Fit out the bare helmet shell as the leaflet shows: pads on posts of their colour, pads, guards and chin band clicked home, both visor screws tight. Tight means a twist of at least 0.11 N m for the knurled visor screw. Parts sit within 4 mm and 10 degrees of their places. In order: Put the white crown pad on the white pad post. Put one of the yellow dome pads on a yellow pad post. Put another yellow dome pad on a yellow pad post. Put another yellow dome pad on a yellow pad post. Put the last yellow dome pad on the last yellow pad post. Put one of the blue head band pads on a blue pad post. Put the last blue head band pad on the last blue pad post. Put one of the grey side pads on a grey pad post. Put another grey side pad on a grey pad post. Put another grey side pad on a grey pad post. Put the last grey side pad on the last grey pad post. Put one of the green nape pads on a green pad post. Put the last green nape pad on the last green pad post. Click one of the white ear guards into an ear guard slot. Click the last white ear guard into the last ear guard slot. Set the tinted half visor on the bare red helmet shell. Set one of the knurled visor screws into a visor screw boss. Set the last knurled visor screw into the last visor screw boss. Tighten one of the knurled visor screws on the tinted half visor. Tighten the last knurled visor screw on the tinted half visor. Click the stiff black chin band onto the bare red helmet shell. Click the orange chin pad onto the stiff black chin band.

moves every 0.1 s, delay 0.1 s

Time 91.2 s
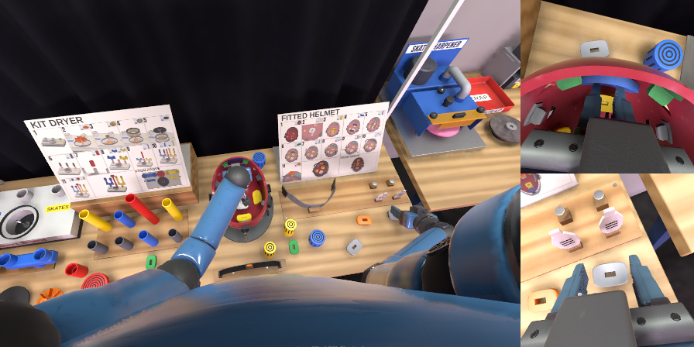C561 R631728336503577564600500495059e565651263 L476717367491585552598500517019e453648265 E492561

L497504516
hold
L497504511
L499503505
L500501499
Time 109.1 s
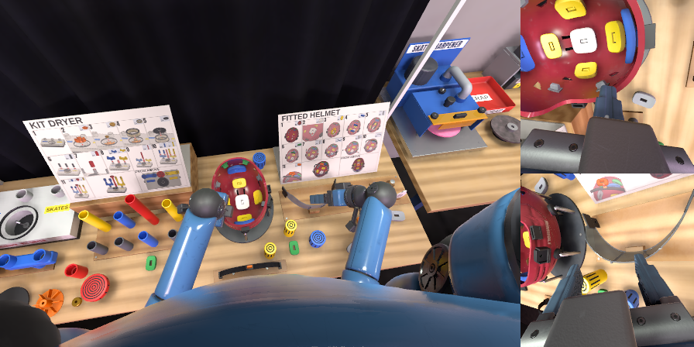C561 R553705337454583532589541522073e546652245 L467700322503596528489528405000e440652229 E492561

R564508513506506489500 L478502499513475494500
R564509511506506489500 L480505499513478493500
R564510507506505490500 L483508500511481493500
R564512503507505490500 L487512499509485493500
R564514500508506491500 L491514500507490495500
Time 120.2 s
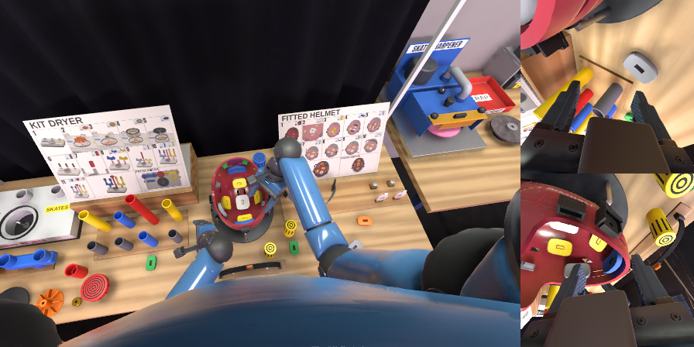C561 R500699330469592475571504429065e544651269 L444719309451578538501544410072e433651221 E492561

R558506505516489486500 L497508494485506524500
R552504502512490487500 L498508496485504522500
R542499499508493489500 L498507497486502519500
R532495498506496491500 L498506499488501516500
R518496498503497494500 L498509500491500511500
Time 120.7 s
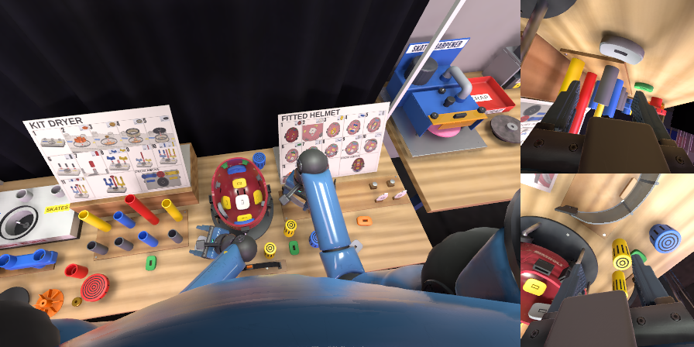C561 R530700332495600497583502445065e549653256 L442724306422558525478513403072e442653237 E492561

L499510500494500507500
L499506500497500503500
L500502500
hold
hold
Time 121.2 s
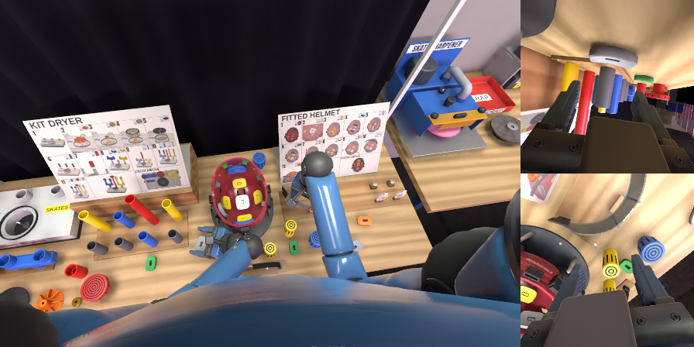C561 R534699331500600500585499447065e549653254 L441728306416550520477500403072e449652244 E492561

L501510500
L501521500
L501521500
L501516500
L501508500
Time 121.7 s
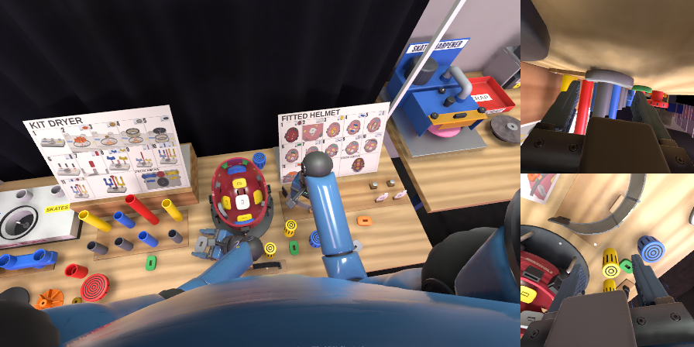C561 R534699331500600500585499447065e549653254 L442735306416550520477500403072e453651249 E492561

L500502499
hold
hold
R500500500500500500460 L500500500500500500460
R501500500500500500460 L500500501500500500460
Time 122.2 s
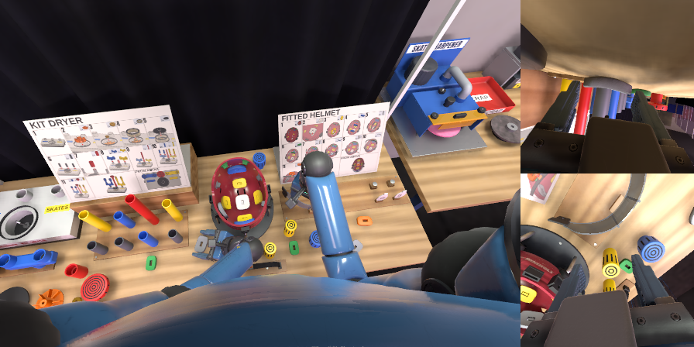C561 R534699331500600500585499447065e549653254 L442736306416550520477500403072e454651251 E492561

R501500500500500500460 L500500501500500500460
hold
R499500500500500500460 L500500500500500500460
R499499500500500500460 L500500500500500500490
R500499500500500500472 L500500500500500500490
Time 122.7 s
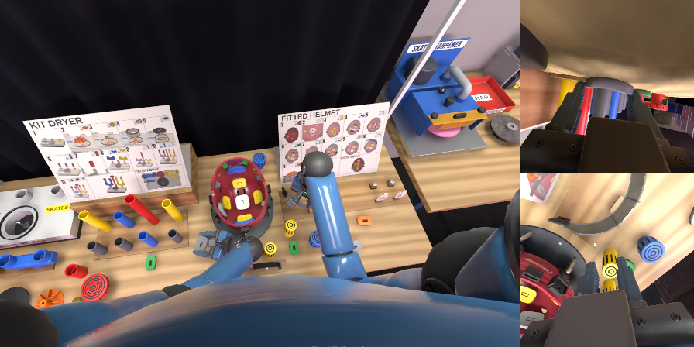C561 R534699331500600500585499447025e549653254 L442736306416550520477500403059e454651251 E492561

L500500499500500500490
hold
L500500500
R498501500500500501500 L500498500
R492507500497498505500 L500490499499500498500
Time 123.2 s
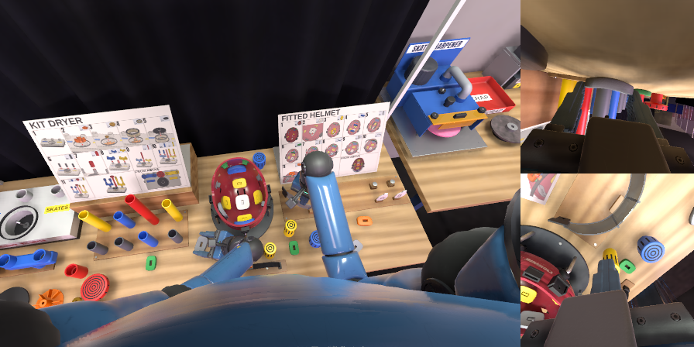C561 R534699331500600500585500447000e549653254 L442736306416550520477500403059e454651251 E492561

R485513501494495510500 L501480497499501496500
R482513502493493512500 L504475496499501491500
R482511501492493512500 L507473496500501487500
R482510501492493513500 L508472497500501485500
R483509500492493514500 L512466501502501482500
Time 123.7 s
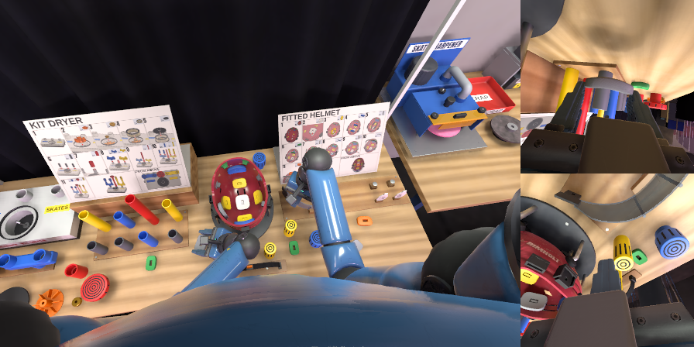C561 R526706332482597486589511456000e549652260 L444725304426564520476503403059e443653238 E492561

R483508500491492515500 L518458506503500479500
R484507499491492515500 L523453512504499476500
R485506499492493514500 L527452519504498473500
R486506499494495512500 L533458527502498471500
R486507500496497508500 L539470536499500469500
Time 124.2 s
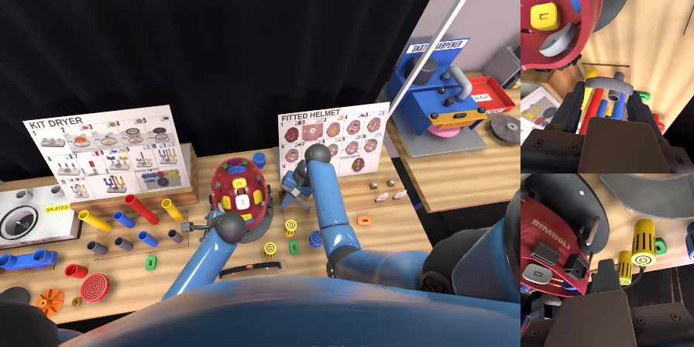C561 R517710332460585467589529465000e548651271 L456701311461589524482518403059e437652228 E492561

R489506501498498504500 L543487541494503468500
L544504541490505469500
L541517537488507470500
L537525530488507471500
R500500499 L532527520489505474500
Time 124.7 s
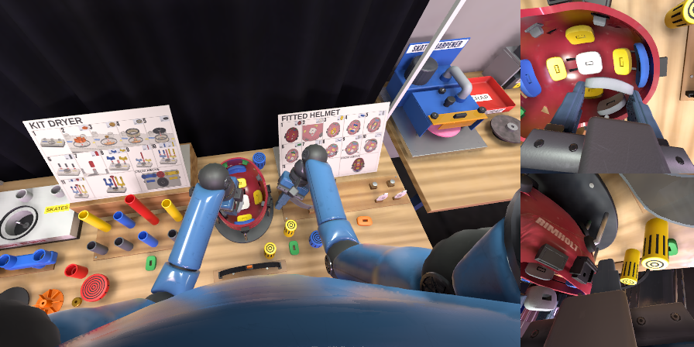C561 R513712331456582464588533467000e547650274 L479700331518598509484512402059e446652247 E492561

R500500499 L527527511491503478500
L520524505493501483500
L514521501495500489500
L509515499498500494500
L504507498
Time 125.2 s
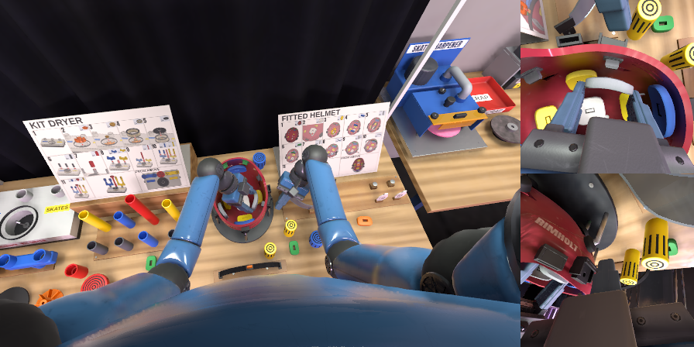C561 R513712331456582464588533467000e547650274 L491713336549587494482503402059e448649262 E492561

hold
hold
hold
R497500500 L505501499500500501500
R495500501 L511501498501500502500
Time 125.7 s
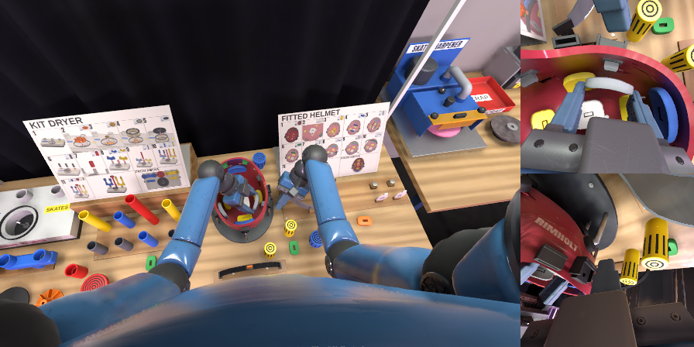C561 R513712331456582464588533467000e547650274 L492714336550586494482504402059e447649262 E492561

R495500501 L512500498
R496500501 L510499498
L507500498
hold
hold
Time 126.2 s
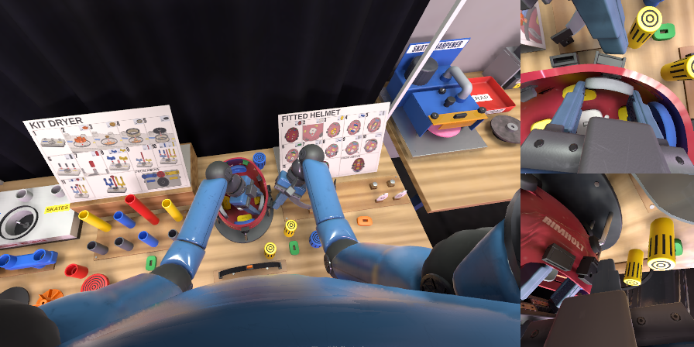C561 R511712332456582464588533467000e547650275 L497714335548588495482505402059e449649261 E492561

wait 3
R501500499
hold
hold
R501499500
hold
R499501500 L503501498
R496502500500501501500 L506502498500500501500
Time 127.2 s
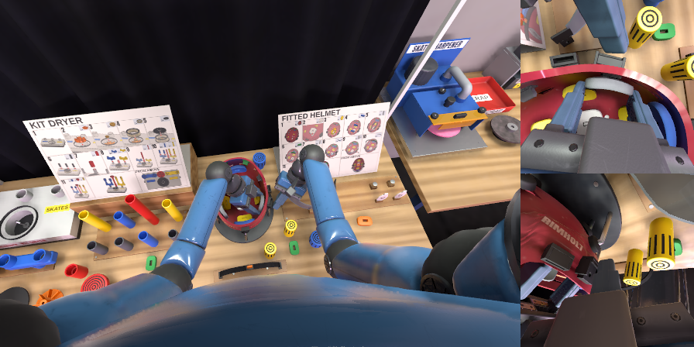C561 R511712332456582464588533467000e547650275 L497714335548588496482505402059e449649261 E492561

R494502500 L509503497500500502500
R493502500 L511504497
R491501500 L514504497
R490500501 L515504497
R490500501 L515504497
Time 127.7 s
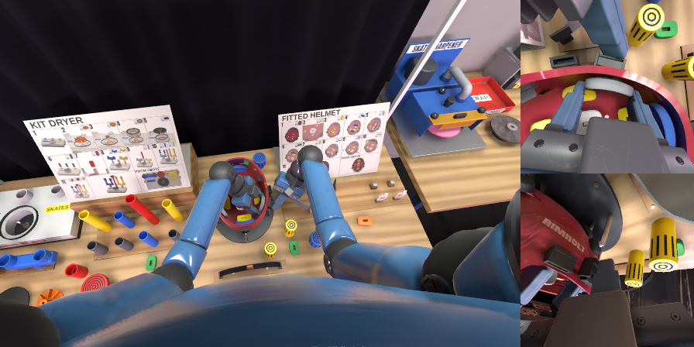C561 R510713332457583464588532466000e547650275 L497715335544589496483505402059e450649262 E492561

R490500501 L512503497
R492499501 L508502497
R495499500 L505500498
R499498500 L502499498499501498500
R502497500 L499498499
